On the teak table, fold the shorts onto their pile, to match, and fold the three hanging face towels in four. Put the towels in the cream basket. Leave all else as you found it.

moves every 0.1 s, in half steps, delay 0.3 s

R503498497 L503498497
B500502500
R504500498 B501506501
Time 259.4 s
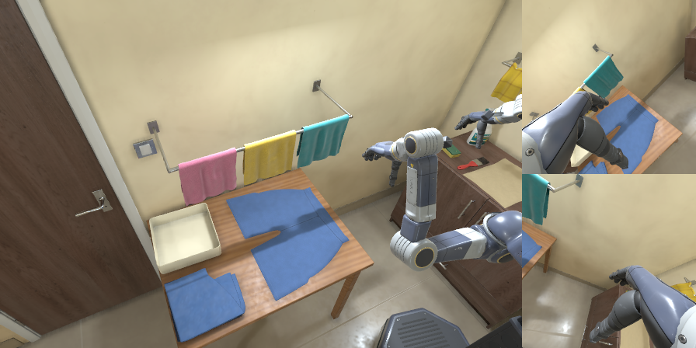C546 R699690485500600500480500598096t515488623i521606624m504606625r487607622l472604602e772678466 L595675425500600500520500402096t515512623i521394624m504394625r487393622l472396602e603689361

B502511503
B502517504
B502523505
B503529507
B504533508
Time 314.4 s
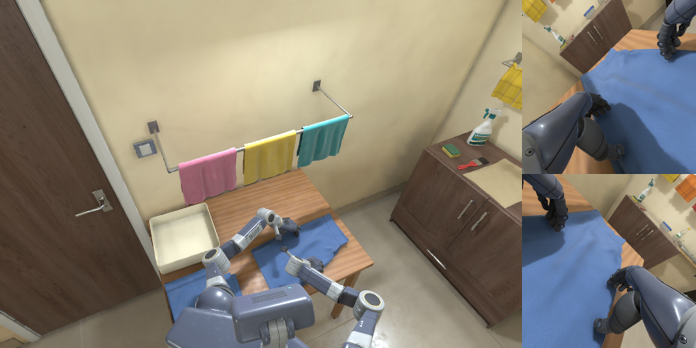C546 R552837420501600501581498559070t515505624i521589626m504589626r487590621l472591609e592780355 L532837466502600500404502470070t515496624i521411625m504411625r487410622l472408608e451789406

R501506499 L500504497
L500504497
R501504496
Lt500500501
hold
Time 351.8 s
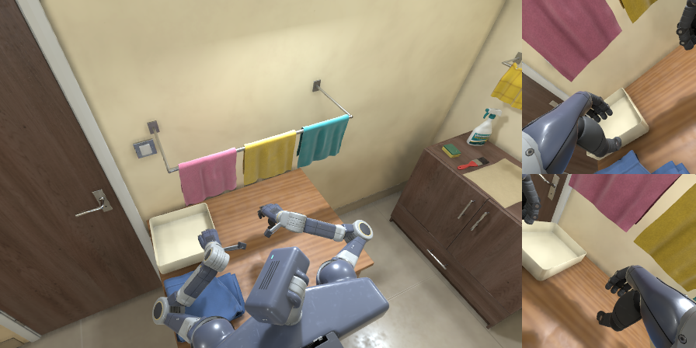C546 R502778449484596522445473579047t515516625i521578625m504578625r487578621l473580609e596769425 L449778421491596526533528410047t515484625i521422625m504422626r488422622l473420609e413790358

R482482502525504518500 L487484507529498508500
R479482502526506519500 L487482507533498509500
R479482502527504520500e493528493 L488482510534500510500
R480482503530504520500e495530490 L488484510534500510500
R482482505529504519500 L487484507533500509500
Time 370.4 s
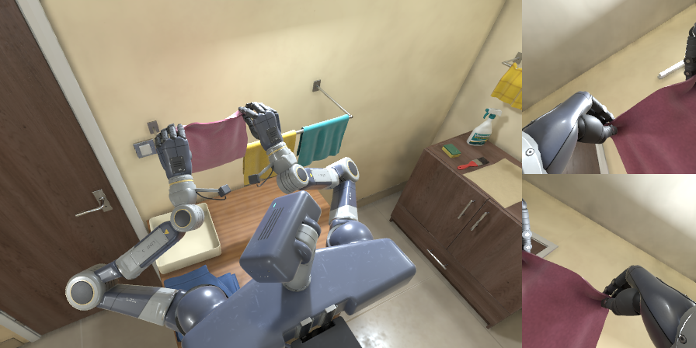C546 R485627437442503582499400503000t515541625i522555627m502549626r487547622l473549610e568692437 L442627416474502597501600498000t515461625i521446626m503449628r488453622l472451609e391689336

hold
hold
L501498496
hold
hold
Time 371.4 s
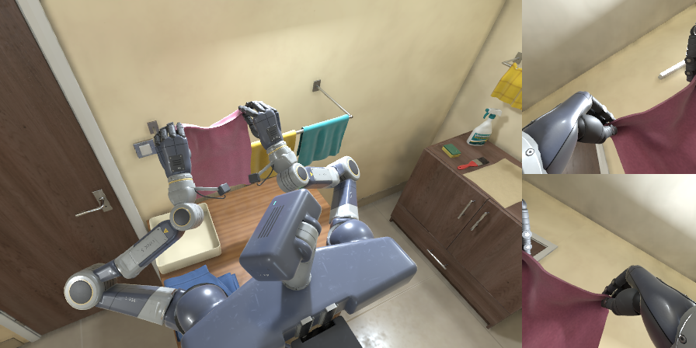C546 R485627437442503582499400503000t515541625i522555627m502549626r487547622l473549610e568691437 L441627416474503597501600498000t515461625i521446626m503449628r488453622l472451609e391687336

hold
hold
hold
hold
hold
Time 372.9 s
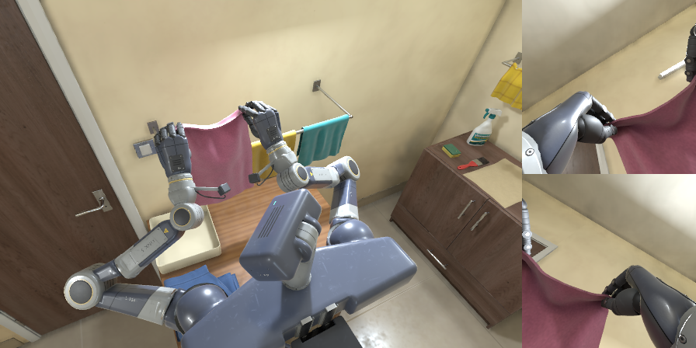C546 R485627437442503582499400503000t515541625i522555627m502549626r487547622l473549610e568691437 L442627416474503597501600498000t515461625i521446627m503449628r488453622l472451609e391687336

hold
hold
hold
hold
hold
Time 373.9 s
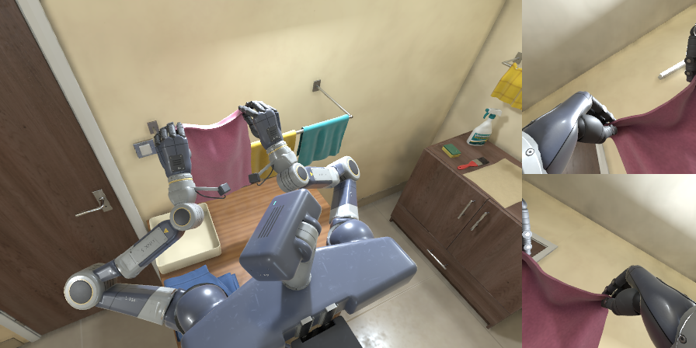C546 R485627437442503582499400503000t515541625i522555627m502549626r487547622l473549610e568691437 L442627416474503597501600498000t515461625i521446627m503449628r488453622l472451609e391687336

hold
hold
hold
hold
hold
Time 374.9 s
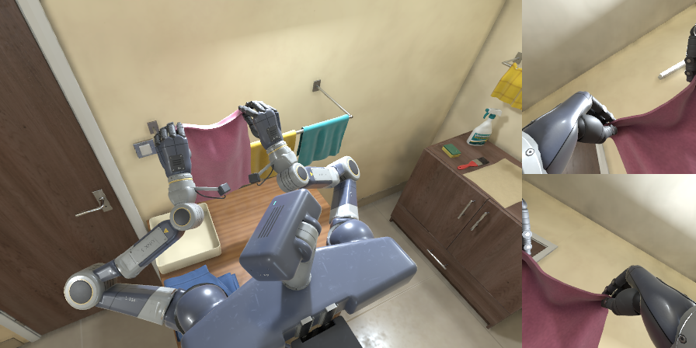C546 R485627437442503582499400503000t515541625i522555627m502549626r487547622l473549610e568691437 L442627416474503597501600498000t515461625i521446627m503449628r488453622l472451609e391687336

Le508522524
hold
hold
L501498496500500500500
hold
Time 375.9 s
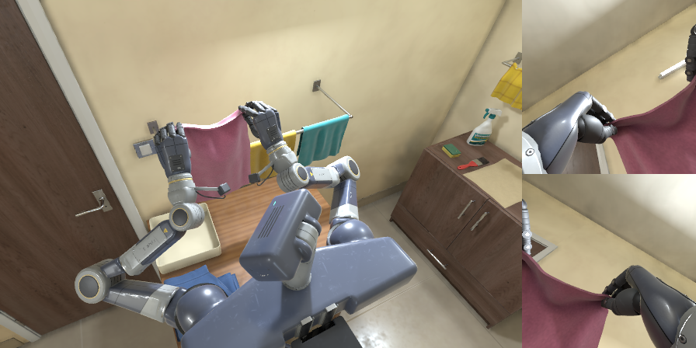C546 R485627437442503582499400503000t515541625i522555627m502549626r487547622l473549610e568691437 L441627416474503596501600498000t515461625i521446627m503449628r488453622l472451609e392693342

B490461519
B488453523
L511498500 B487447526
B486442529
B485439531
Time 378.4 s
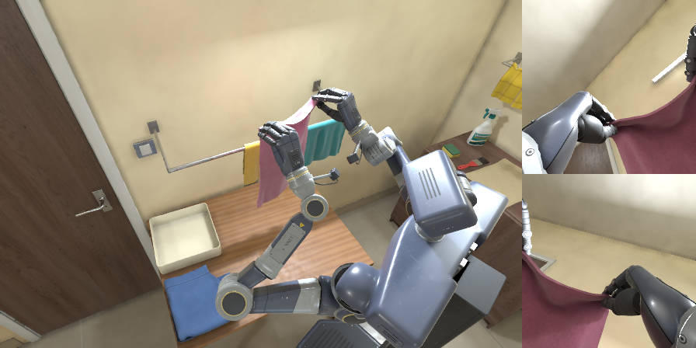C546 R540627450420503559498400502000t516541625i522555627m502549626r487547622l473549610e618691477 L504627417445503583502600498000t515461625i521447626m503449628r488453622l472451609e481693332

hold
L503500497
R504506498e500508500 L504506498e500508500
R504518498e500520500 L504516498e500520500
R504530498e500534500 L504530498e500534500
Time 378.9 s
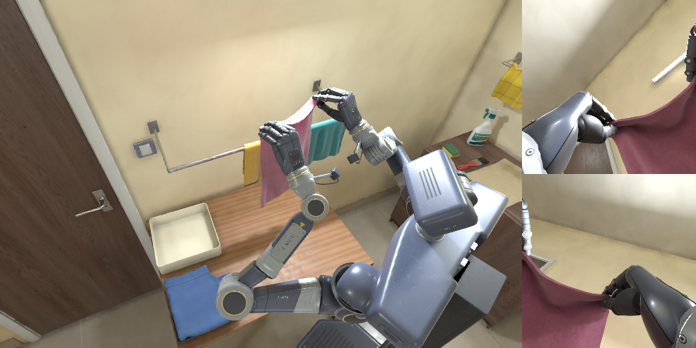C546 R540627451420503559498400502000t516541625i522555627m502549626r487547622l473549610e618691477 L504627417445503583502600498000t515461625i521447626m503449628r488453622l472451609e481693332

R501540499e500544500 L503540497e500544503
R501550499e500552500 L501550499e499552501
R503550497e501552501 L501550499e500552500
R504546498e501548501 L504546498e500550500
R504536498e500540500 L506536497e500538500
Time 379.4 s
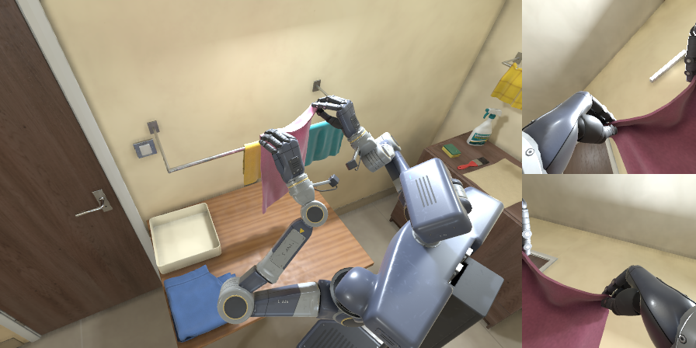C546 R540635451420503559498400502000t516541625i522555627m502549626r487547622l473549610e618698477 L505635417445503583502600498000t515461625i521447626m503449628r488453622l472451609e481700332

R503534497e500538500 L504534498e500536500
R503536497e500540500 L503536497e500540500
R503542497e500546500 L503540497e500546500
R503544497e500548500 L501544499e500548500
R501546499e500548500 L501546499e500548500
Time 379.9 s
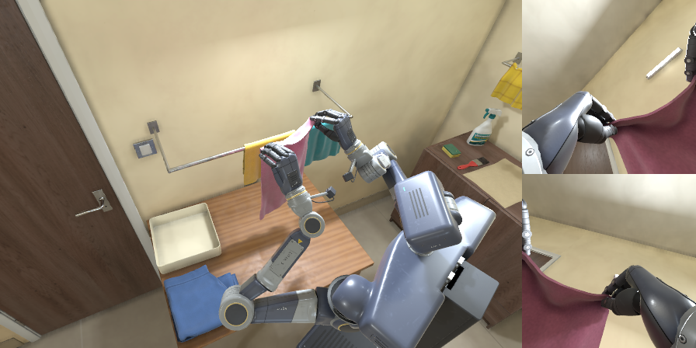C546 R540647451420503559498400502000t516541625i522555627m502549626r487547622l473549610e619710478 L505647417445503583502600498000t515461625i521447626m503449628r488453622l472451609e481712332

R501544499e500546500 L504544498e500546500
R504542498e500546500 L504542498e500546503
R504536498e500542500 L504538498e500542503
R504528498e499534499 L503528497e500532500
R503514497 L503514497
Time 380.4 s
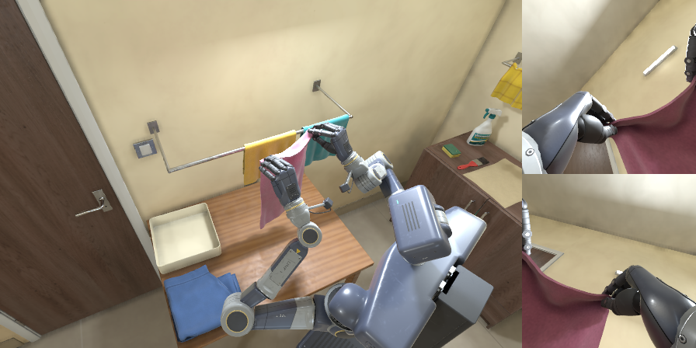C546 R540659451420503559498400502000t516541625i522555627m502549626r487547622l473549610e618722478 L505659417445503583502600498000t515461625i521447626m503449628r488453622l472451609e481724332

hold
hold
hold
hold
hold
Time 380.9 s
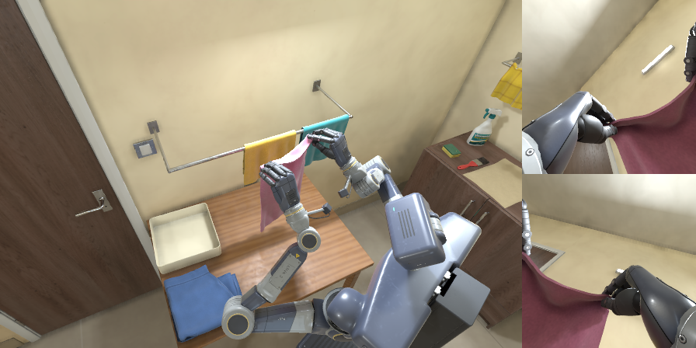C546 R540664450420503559498400502000t516541625i522555627m502549626r487547622l473549610e618728477 L505664417445503583502600498000t515461625i521447626m503449628r488453622l472451609e481731332

hold
Le500510508
Le500536538
L501498499e506560569
Le512568580
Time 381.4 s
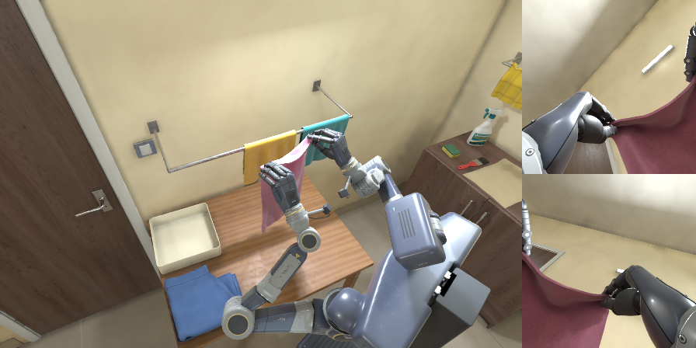C546 R540664451420503559498400502000t516541625i522555627m502549626r487547622l473549610e618728477 L505664417445503583502600498000t515461625i521447626m503449628r488453622l472451609e481731332

Le521568583
Le529566585
Le538558585
Le545552581
Le552546579
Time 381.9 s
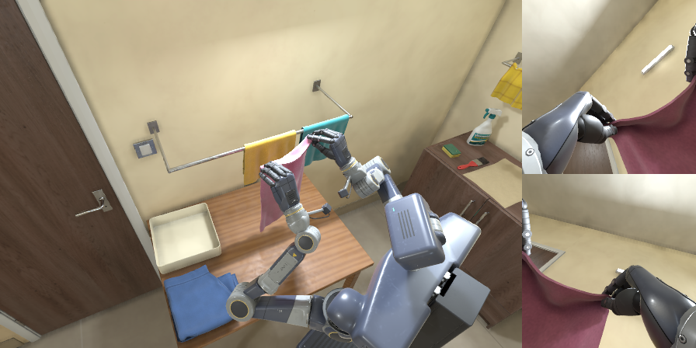C546 R540664451420503559498400502000t516541625i522555627m502549626r487547622l473549610e618729477 L505664417445503583502600498000t515461625i521447626m503449628r488453622l472451609e484745348

Le557540576
Le563534573
Le567532572
R501500499 Le571524567
Le574518562
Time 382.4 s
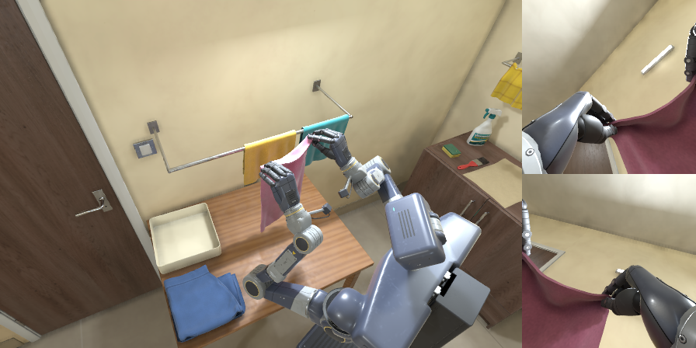C546 R540664451420503559498400502000t516541625i522555627m502549626r487547622l473549610e618728477 L505664417445503584502600498000t515461625i521446626m503449628r488453622l472451609e496757370

Le578512557
Le584506554
Le585500550
Le586494546
Le589488540
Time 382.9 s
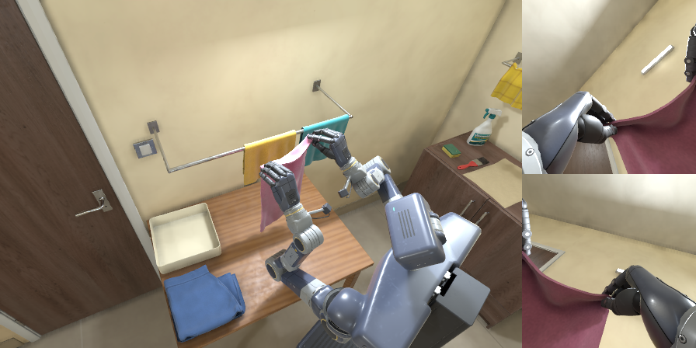C546 R540664451420503559498400502000t516541625i522555627m502549626r487547622l473549610e618729477 L505664417445503584502600498000t515461625i521446627m503449627r488453622l472451609e516762388

Le591484534
Le591478529
R503502497 L503502497e583478520
R501506499499498499500 L503506497498498496500e553488511
R501514501496496493500 L504516498496496493500e528502502
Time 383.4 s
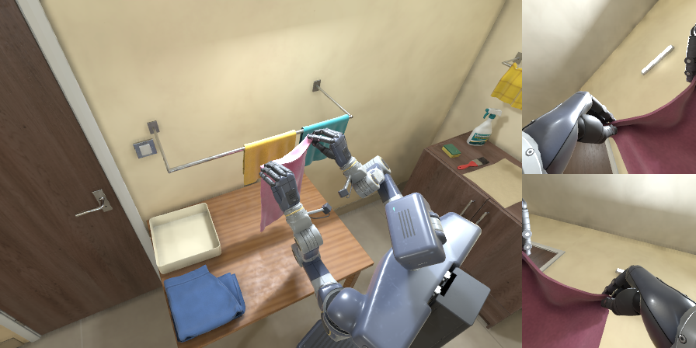C546 R540664451420503559498400502000t516541625i522555627m502549626r487547622l473549610e618729477 L505664417445503584502600498000t515461625i521446627m503449627r488453622l472451609e540760400

R502528507493496487500 L510530501493494490500e528512496
R505544513490494485500 L516544504490492485500
R508558518485490481500 L521556506485490478500
R508566521481488476500e547536506 L524566509482490475500
R506572522481488474500e552534503 L523572511481488474500
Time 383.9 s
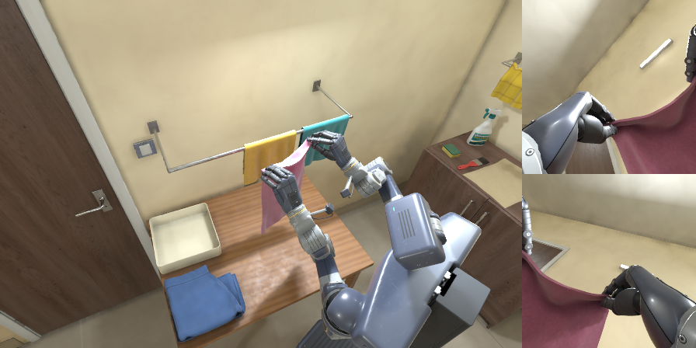C546 R540669452419511557491401506000t516541625i522555627m502549626r487547622l473549610e620730478 L506670418443510581508599494000t515461625i521447626m503449628r488453622l472451609e554758403

R505576524482488472500e551540499 L523574511481488474500
R505574524482488472500e552540497 L521576509481488474500
R503574523481488474500e549538494 L521576509479488472500
R503574523479488472500e545536493 L521574509479488472500
R505576524479488472500e541532489 L521574509479486472500
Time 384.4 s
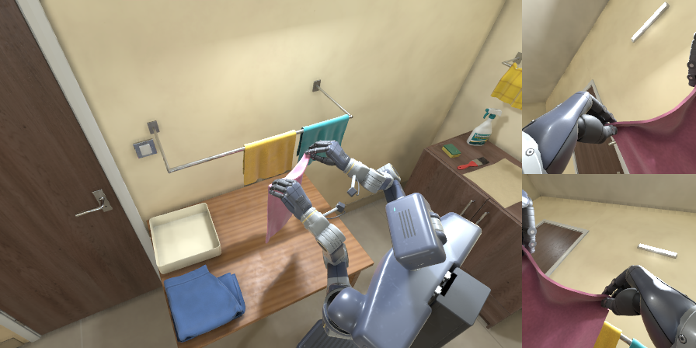C546 R542690459419538544468408520000t516541625i522555627m502549626r487547622l473549610e633741479 L512690421440536572532593480000t515461625i521447626m503449628r488453622l472451609e568766399

R504574525481488474500e539528488 L520576511479486472500
R504574525481488474500e536526488 L520574511481488474500
R502574524481488474500 L519574509481490474500
R502570521482490475500 L519570509481490476500
R502558518485492478500 L514558508484490479500
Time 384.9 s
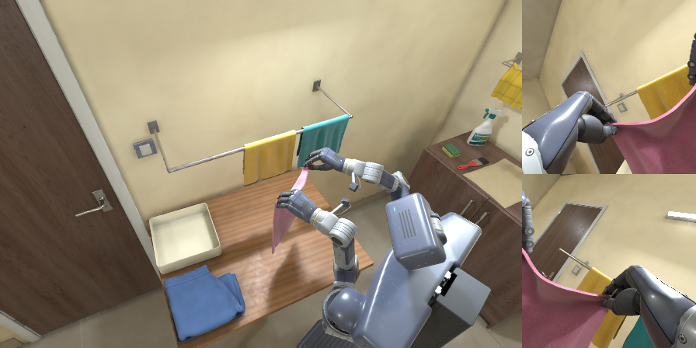C546 R543712466427564526444423531000t516541625i522555627m502549626r487547622l473549610e645750476 L518712424445563556557576470000t515462625i521447626m503449628r488453622l472451609e578773392

R502544513490492482500 L511544505488492483500
R502530507494494489500 L509530503491496489500
R500516503497498494500 L504516498496498493500
R500506500 L503506497
R500500497499500499500 L501500496499500499500
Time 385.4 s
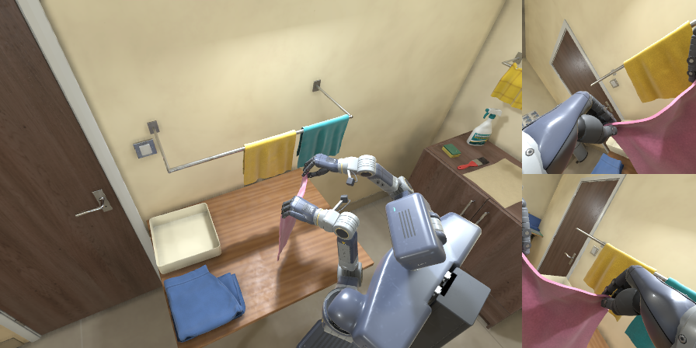C546 R544729471440580510427441535000t516541625i522555627m502549626r487547622l473549610e650756474 L523728427455579541572560466000t515462625i521448626m503449627r488453622l472451609e582778387

hold
L500498497
hold
hold
R498498496 L498498496
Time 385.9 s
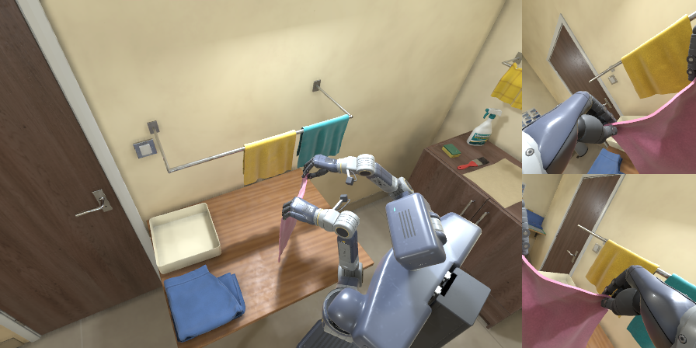C546 R544730471441581508426443535000t516541625i522555627m502549626r487547622l473549610e650756473 L523730427456581540574557465000t515462625i521448626m503449627r488453622l472451609e583778387

R497498494
L498500496
L498500496
hold
hold
hold
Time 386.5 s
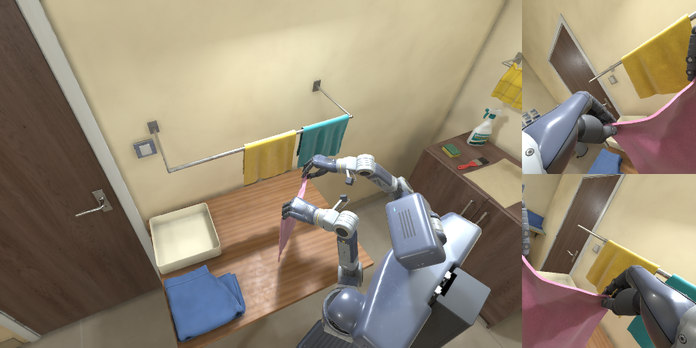C546 R544730471441581508426443535000t516541625i522555627m502549626r487547622l473549610e650756474 L523730427456581540574557465000t515462625i521448626m503449627r488453622l472451609e582778387

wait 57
R503504494e508500497 L503504494
R507510493 L505510491
R511520491 L511520486
R514532488 L514532483
R512540490 L512540484500498500500
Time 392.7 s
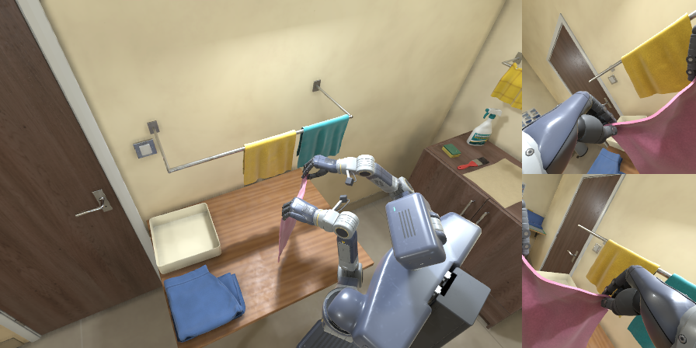C546 R544731471441581508426443535000t516541625i522555627m502549626r487547622l473549610e650756473 L523731426456581540574557465000t515462626i521447626m503449627r488453622l472451609e582778387

R510546493501498499500 L508544486
R500544497 L503544491
R489540500 L491542497
R473536508e493522493 L473536508
R459532517e480514501 L458532515
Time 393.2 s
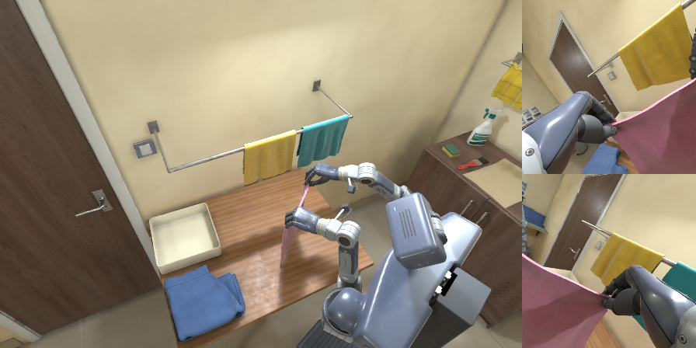C546 R547741470442581508426443534000t516541625i522555627m502549626r487547622l473549610e655765469 L526741423456580539574558466000t515462626i521447626m503449627r488453622l472451609e581788378

R450530521e469510504 L451532520
R447530521e466510504 L448532520
R452530518e470512502 L451530520
R457532517e473514499 L455532518
R458532515e476512499 L458534515
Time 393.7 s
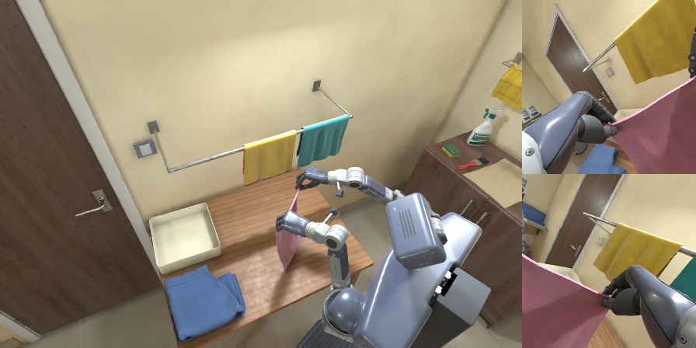C546 R538751474442581508425443534000t516541625i522555627m502549626r487547622l473549610e651771467 L517750428456581539574557465000t515462626i521447626m503449627r488453622l472451609e575795372

R455534515 L457536517
R455536518 L454536517
R454538520 L452536518
R452536518 L452536518
R454536517 L454538517
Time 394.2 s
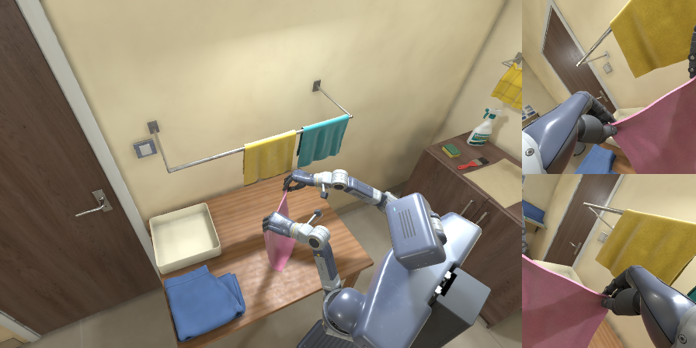C546 R525760480442581508425443534000t516541625i522555627m502549626r487547622l473549610e643774467 L504760433456581539574557465000t515462626i521447626m503449627r488453622l472451609e569799368

R455536518 L454538517
R455538518 L455538518
R457538517e472500501 L457540517
R459540517e472498501 L458540515
R462540517e472500498 L461540515
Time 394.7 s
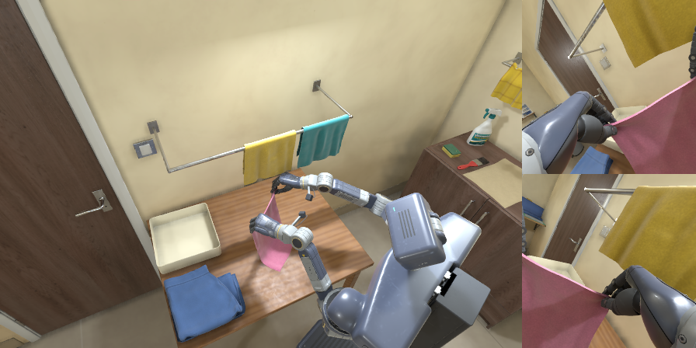C546 R512771486442581508425443534000t516541625i522555627m502549626r487547622l473549610e634776467 L491771439456581539574557465000t515462626i521447626m503449627r488453622l472451609e565801365

R464540515e473502496 L464540515
R468540511e476502496 L468542511
R472542509e477502495 L472542509
R478544509e480504495 L478544509
R483544506e483504495 L483546506
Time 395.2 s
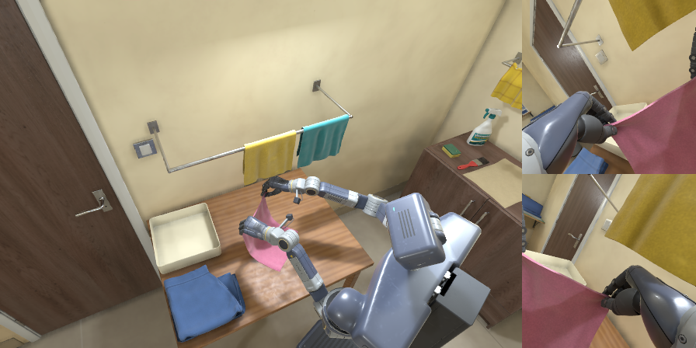C546 R501782491442581508425443534000t516541625i522555627m502549626r487547622l473549610e626776466 L480782444456581539574557465000t515462626i521447626m503449627r488453622l472451609e561802364

R489544503e489506495 L487546502
R494546500 L493546502
R503552497 L503550497
R513552493 L513552493
R521548490 L519548488
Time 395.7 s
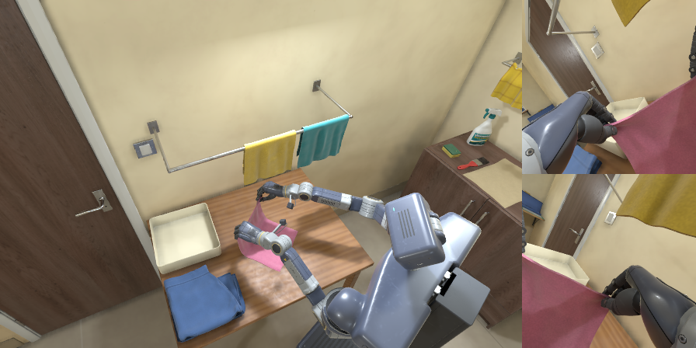C546 R496795493442581508425443534000t516541625i522555627m502549626r487547622l473549610e622777465 L475795447456581539574557466000t515462626i521447626m503449627r488453622l472451609e560803361

R527540487 L527542487
R533534482 L535536483
R542532479 L540532480
R547528476 L546528478
R550526473 L552526475
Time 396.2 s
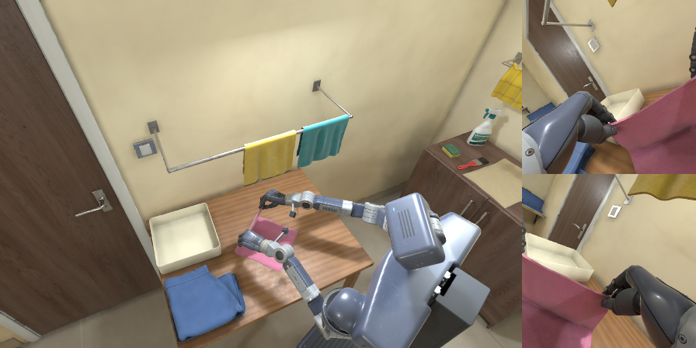C546 R501808491442581508426443534000t516541625i522555627m502549626r487547622l473549610e625783461 L479808445456581539574558466000t515462626i521447626m503449627r488453622l472451609e561807353

R550526473 L552528475
R549528475 L549528477
R546530478 L546530478
R542532479 L545532479
R540532480 L542532479
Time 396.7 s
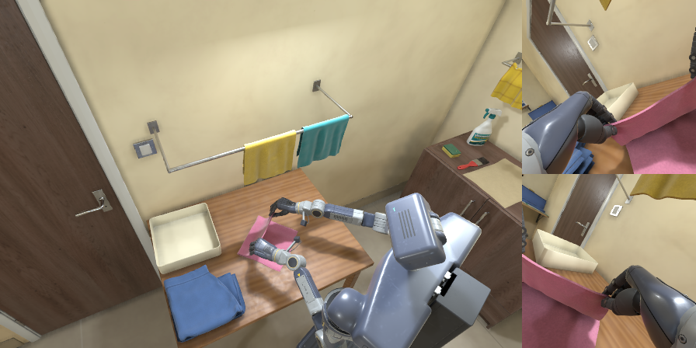C546 R514816485442581508426443534000t516541625i522555627m502549626r487547622l473549610e637791454 L492816439456580539574558466000t515462626i521447626m503449627r488453622l472451609e561809338

R539530479 L538532481
R533528482 L532528484
R527522487 L527522487
R518514490 L520516491
R511508494 L511510494
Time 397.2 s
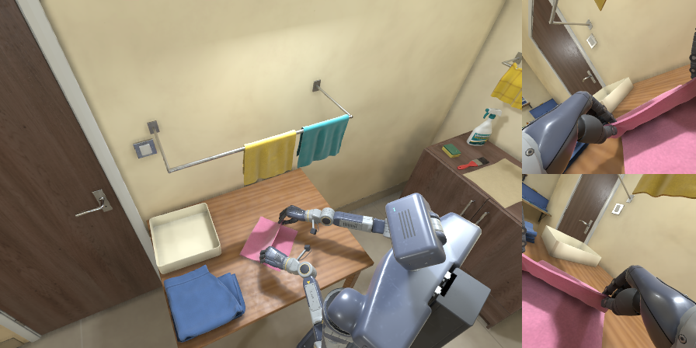C546 R525825480441581508426443534000t516541625i522555627m502549626r487547622l473549610e648794447 L503825433456580539574558466000t515462626i521447626m503449627r488453622l472451609e557810327

hold
R501500499 L503500497
hold
hold
hold
hold
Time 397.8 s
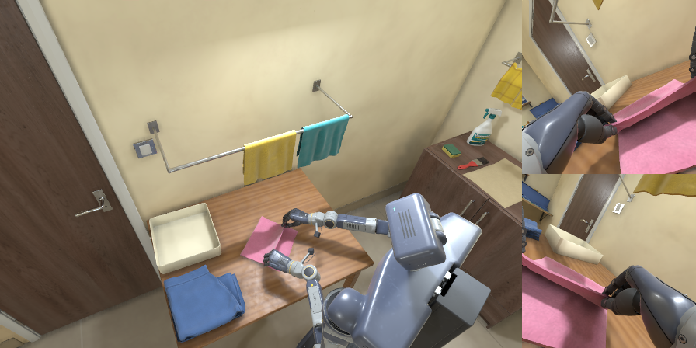C546 R528828478442581508426443534000t516541625i522555627m502549626r487547622l473549610e653793447 L507828432456581539574558466000t515462626i521447626m503449627r488453622l472451609e556809324

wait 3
R506502497 L506502497
R511506497 L510506495
R520512494 L518514492
R528516491 L525518491
R531520491 L529520492501500499500
R531522491 L531522491
R532522492 L531522491
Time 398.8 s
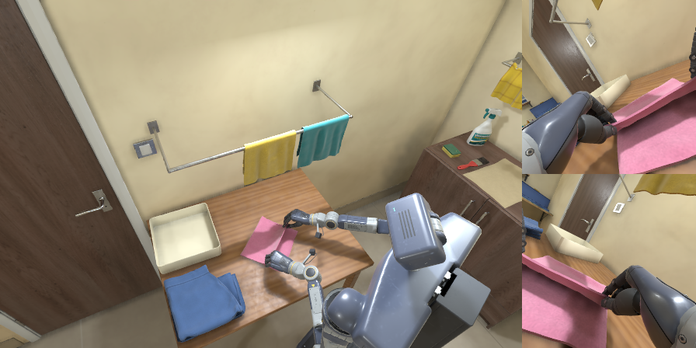C546 R531830478442581508425443534000t516541625i522555627m502549626r487547622l473549610e655792447 L509829431456581539574557466000t515462626i521447626m503449627r488453622l472451609e555809323

R529520492 L528520491
R521514492 L521514492
R514508494 L513510495500502500500
R507504496500500500500 L506504497
hold
